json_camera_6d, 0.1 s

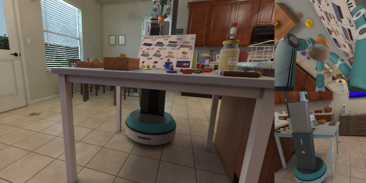R 177 -544 999, -12 99 12, 94 15 -31, 40, tips 0 -30 147, 89 -29 145, 15 21 147, -17 23 147, -95 -31 143. Base. Camera 888, 3 -98 -21
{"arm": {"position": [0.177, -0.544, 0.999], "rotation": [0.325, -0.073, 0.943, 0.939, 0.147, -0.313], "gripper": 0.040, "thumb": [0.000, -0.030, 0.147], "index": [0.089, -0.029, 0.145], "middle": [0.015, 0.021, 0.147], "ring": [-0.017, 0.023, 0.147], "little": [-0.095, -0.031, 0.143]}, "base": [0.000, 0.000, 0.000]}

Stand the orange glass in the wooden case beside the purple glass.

{"arm": {"position": [0.114, -0.530, 0.991], "rotation": [0.373, -0.060, 0.926, 0.919, 0.157, -0.361], "gripper": 0.026, "thumb": [0.000, -0.020, 0.143], "index": [0.089, -0.029, 0.145], "middle": [0.011, 0.015, 0.144], "ring": [-0.012, 0.014, 0.144], "little": [-0.099, -0.032, 0.140]}, "base": [0.000, 0.000, 0.000]}
